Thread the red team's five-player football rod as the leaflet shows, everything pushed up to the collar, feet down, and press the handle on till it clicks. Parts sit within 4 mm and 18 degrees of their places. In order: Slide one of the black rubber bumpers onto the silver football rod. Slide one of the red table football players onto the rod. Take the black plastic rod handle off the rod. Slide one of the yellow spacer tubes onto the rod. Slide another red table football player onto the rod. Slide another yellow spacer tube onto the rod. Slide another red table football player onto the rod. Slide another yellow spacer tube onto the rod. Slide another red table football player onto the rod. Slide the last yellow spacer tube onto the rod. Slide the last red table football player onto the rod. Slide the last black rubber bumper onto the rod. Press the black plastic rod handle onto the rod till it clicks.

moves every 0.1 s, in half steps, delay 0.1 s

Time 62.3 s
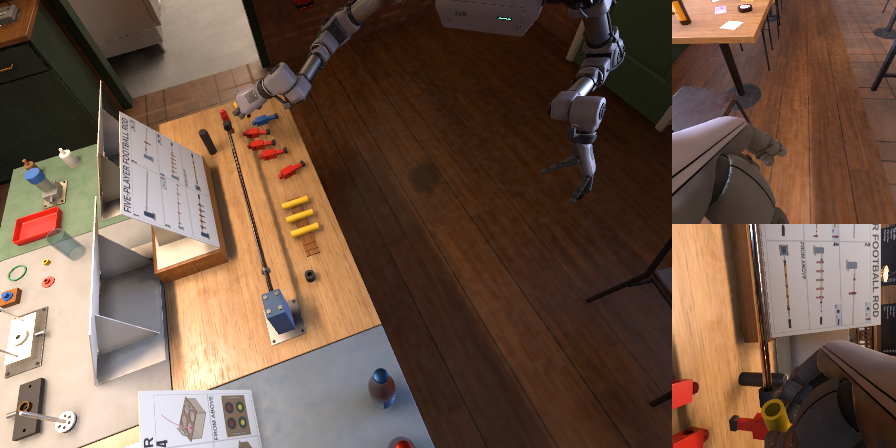C554 R396712533455571554421495439016t515531624i522562626m505561625r488543556l472540551e483678590 L646736443449586492435468569096t515512623i526395624m505394625r484394622l460398603e694694537

R426500575500526502500
R423502571500524504500
R417506570500524504500
R424522557500522502500
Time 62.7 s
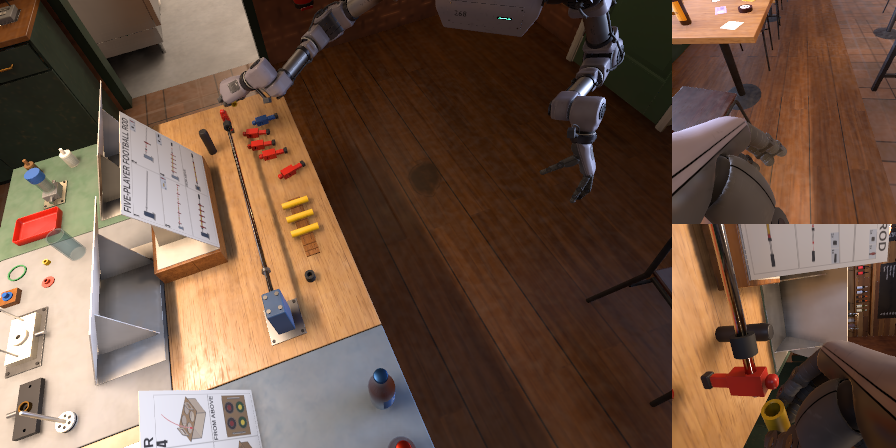C554 R381712550465570562411494456016t515531624i522562626m505561625r488543556l472540551e478673588 L646736443450586492435469569096t515512623i526395624m505394625r484394622l460398603e694694537

R439544532500516502500
R461556508502508502500
R481554490502502502500
R493540485
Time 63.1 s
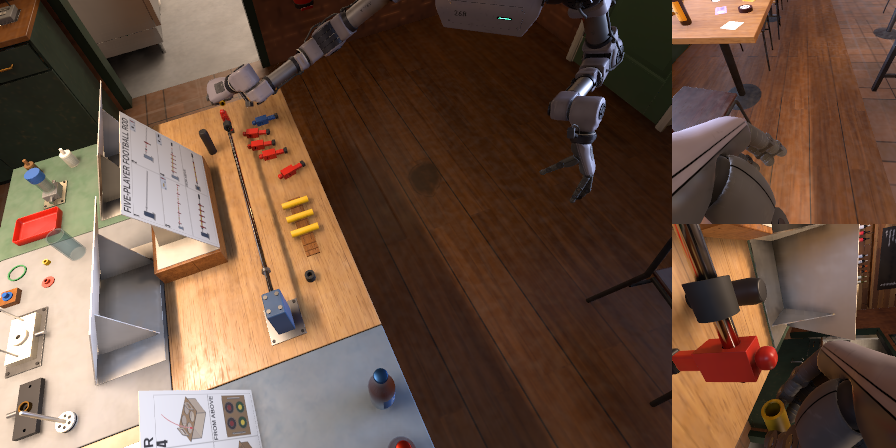C554 R367721559473570566405493468016t515531624i522562626m505561625r488543556l472540551e477677566 L646736443450586492435469569096t515512623i526395624m505394625r484394622l460398603e694694537

hold
hold
R500502498
hold
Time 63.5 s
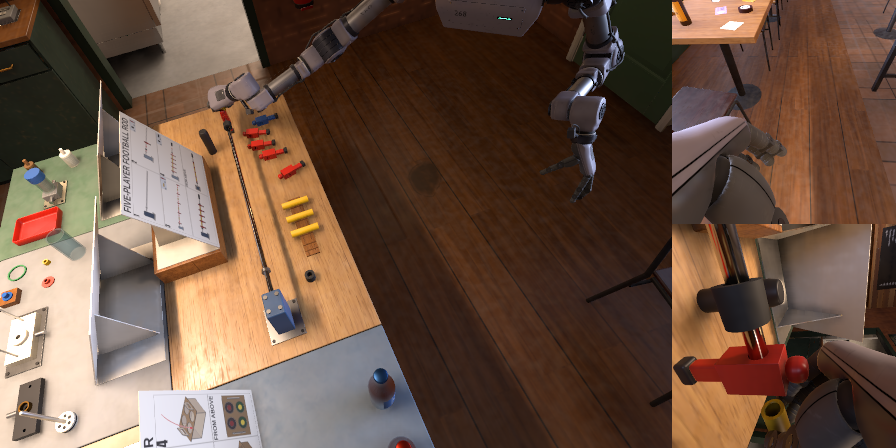C554 R367724557472570566406493468016t515531624i522562626m505561625r488543556l472540551e477678564 L646736443450586492435469569096t515512623i526395624m505394625r484394622l460398603e694694537

Rm500496499
hold
R500498496
R505496486494500497500
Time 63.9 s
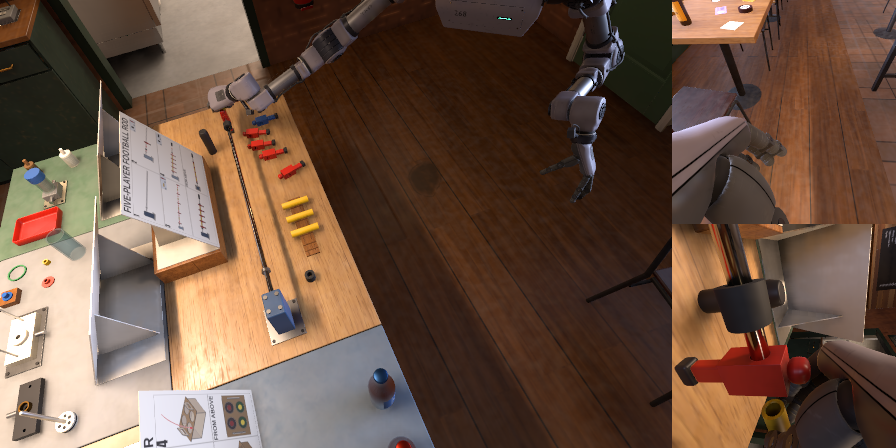C554 R367725557472570566406493468016t515531624i522562626m505562625r488543556l472540551e477678564 L646736443450586492435469569096t515512623i526395624m505394625r484394622l460398603e694694537

R508494477490500497500
R511496475492500497500
R511498473
R514500463498500498500
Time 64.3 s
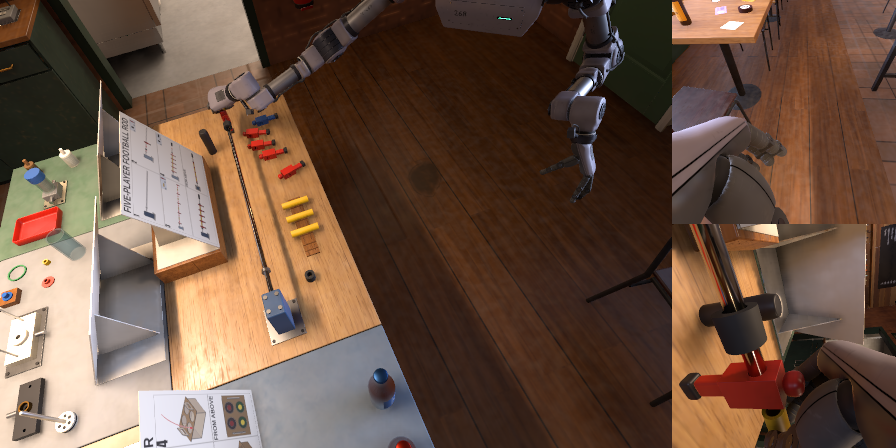C554 R369724552473574562406493468016t515531624i522562626m505562625r488543556l472540551e478679564 L646736443450586492435469569096t515512623i526395624m505394625r484394622l460398603e694694537

R517498451
R520498442
R520500436
R523500432
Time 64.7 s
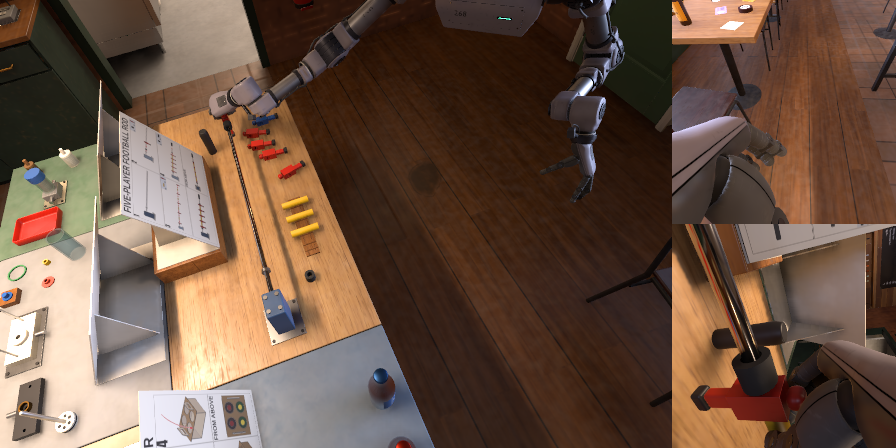C554 R373724541474574562406493468016t515531624i522562626m505561625r488543556l472540551e480681556 L646736443450586492435469569096t515512623i526395624m505394625r484394622l460398603e694694537

R523500434
R520500444
R515500455
R509500475
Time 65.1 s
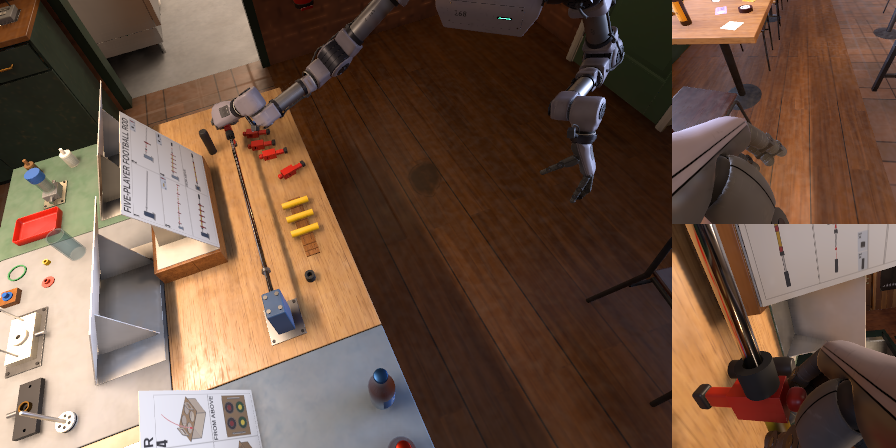C554 R377724529474574562406493468016t515531624i522562626m505561625r488543556l472540551e481682549 L647736443450586492435469569096t515512623i526395624m505394625r484394622l460398603e694694537

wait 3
Rt501510497i500494498m500497499
Rt500503499i500498499m500499499
Rt500499500i500501500m500501500
hold
Rt500499500i500501500m500501500
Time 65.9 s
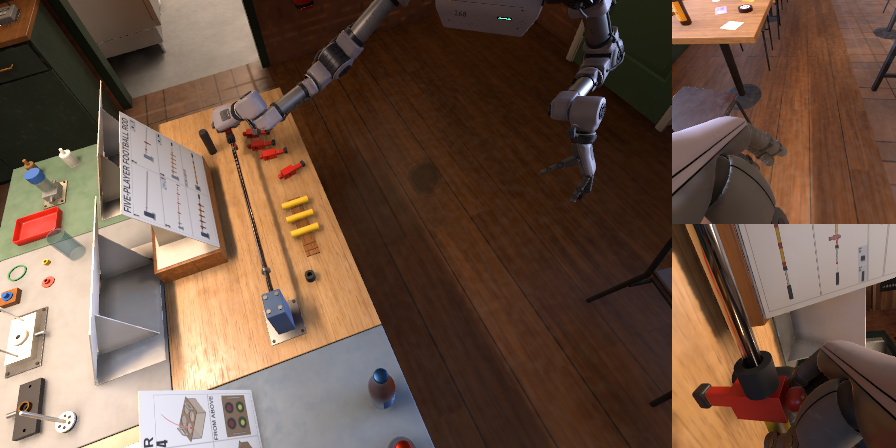C554 R378724526474574562406493468019t515529624i522563626m505562625r488543556l472540551e482682547 L646736443450586492435469569096t515512623i526395624m505394625r484394622l460398603e694694537

Ri500501500m500501500
Rt500497500i500503500m500503500
Rt500494500i501507500m500507500r500499503l500499502
Rt500491500i501510500m500510500r500498506l500499504
Rt500491500i501510500m500511500r500497507l500499505
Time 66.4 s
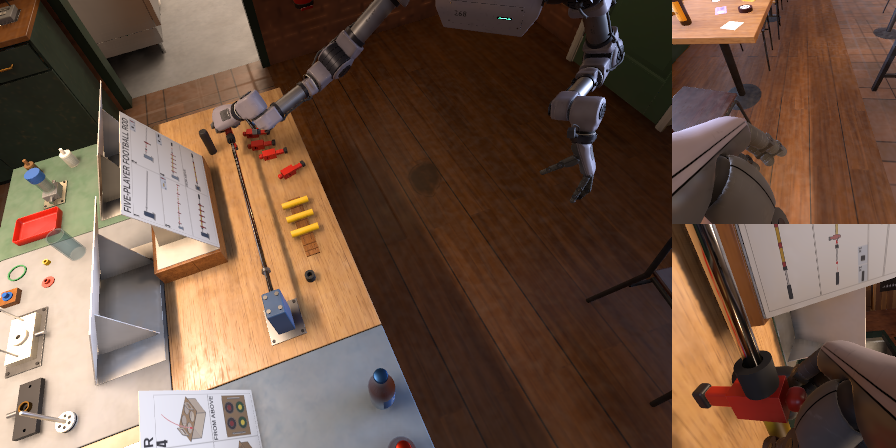C554 R378724526474574562406493468032t515523624i523570626m505569625r488542559l472539552e482682547 L646736443450586492435469569096t515512623i526395624m505394625r484394622l460398603e694694537

Rm500507500r500499505l500499505
Rr500500504l500499504
Rr500500503l500499503
Rl500499502
